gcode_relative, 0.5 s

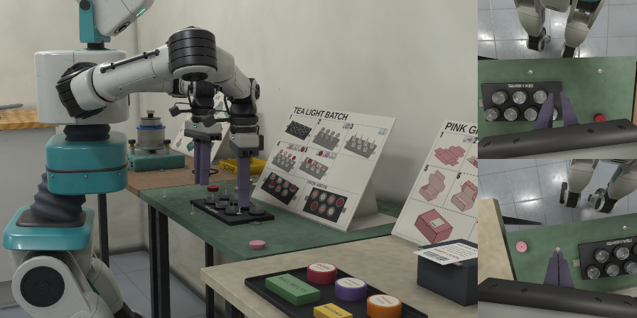R 404 -198 879, 0 0 -100, 0 100 0, 1. L 339 107 868, -4 -3 -100, -41 91 -1, 17. Base. Camera 145 -1644 1242, 17 97 -18, 99 -17 -1

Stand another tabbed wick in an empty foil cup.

T1 G91 G1 X27.2 Y106.3 Z1.9 A0.0 B0.0 C0.0 S0.0
T2 G91 G1 X-64.6 Y83.9 Z-2.6 A-2.4 B5.8 C-13.6 S17.3
